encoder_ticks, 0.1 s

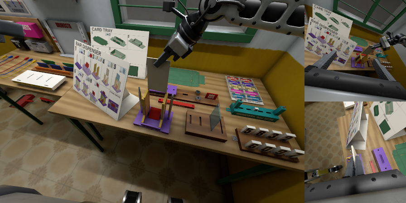R joints 101 27 -94 90 -68 55 -20, 491 35 307, 11 60 -79, 98 -18 0, 3. L joints 17 60 51 137 -79 100 30, 319 315 446, 77 -41 -50, -33 -91 24, 110. Torso joints 435. Base. Camera 118 10 525, 65 8 -75, 12 -99 0
3202,2352,981,3071,1280,2677,1820,3,2240,2727,2625,3606,1146,3186,2390,110,435,0,0,2048

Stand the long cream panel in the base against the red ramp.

3193,2355,980,3074,1277,2674,1811,0,2240,2727,2625,3606,1146,3186,2390,110,435,0,0,2048
